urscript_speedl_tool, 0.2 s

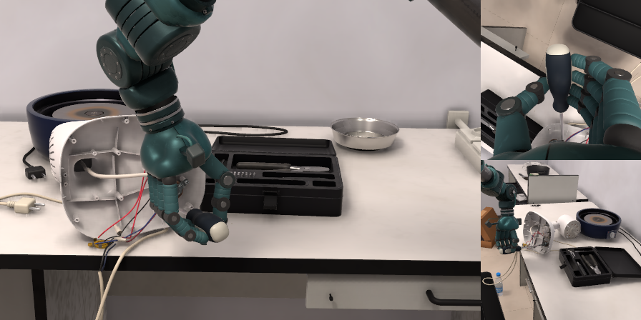R -43 418 951, 35 94 0, -85 32 -42, 24, tips 0 -23 145, 35 19 146, 12 19 146, -12 18 146, -35 16 147. Camera 510, 1 33 94, 100 -2 0

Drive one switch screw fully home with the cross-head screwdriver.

speedl(in_tool([-0.005, -0.001, 0.001, 0.00, 0.00, 0.00]), a=5)
rq_move(236)
set_thumb([0.000, 0.000, 0.000])
set_index([0.000, 0.000, 0.000])
set_middle([0.000, 0.000, 0.000])
set_ring([0.000, 0.000, 0.000])
set_little([0.000, 0.000, 0.000])
